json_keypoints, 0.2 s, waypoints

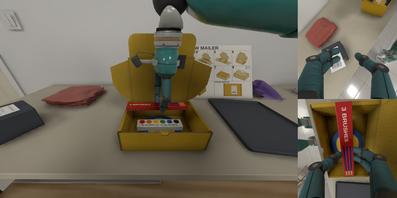R 455 -39 910, 0 2 -100, 100 1 0, 25, tips 0 -21 145, 12 21 146, -12 22 146. L 361 435 999, 50 -41 -77, -80 -55 -23, 36, tips 0 27 146, 12 -26 146, -12 -25 146. Base. Head 0 28. Camera 199 0 1059, 88 0 -47, 0 -100 0
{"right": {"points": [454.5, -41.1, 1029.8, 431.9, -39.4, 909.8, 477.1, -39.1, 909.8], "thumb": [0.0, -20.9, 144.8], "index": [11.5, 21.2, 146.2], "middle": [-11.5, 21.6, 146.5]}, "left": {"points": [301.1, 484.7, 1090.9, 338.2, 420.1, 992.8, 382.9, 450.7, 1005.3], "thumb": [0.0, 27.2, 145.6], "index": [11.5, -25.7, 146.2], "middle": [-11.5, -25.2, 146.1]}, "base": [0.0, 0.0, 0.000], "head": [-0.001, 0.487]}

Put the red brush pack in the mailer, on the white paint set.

{"right": {"points": [457.3, -41.2, 1010.5, 442.0, -39.4, 890.5, 472.8, -39.2, 890.5], "thumb": [0.0, -11.7, 141.8], "index": [11.5, 15.6, 144.6], "middle": [-11.5, 14.5, 144.8]}, "left": {"points": [301.0, 484.6, 1091.0, 338.0, 420.0, 992.9, 383.0, 450.8, 1005.5], "thumb": [0.0, 27.5, 145.1], "index": [11.5, -25.8, 146.0], "middle": [-11.5, -25.6, 146.2]}}
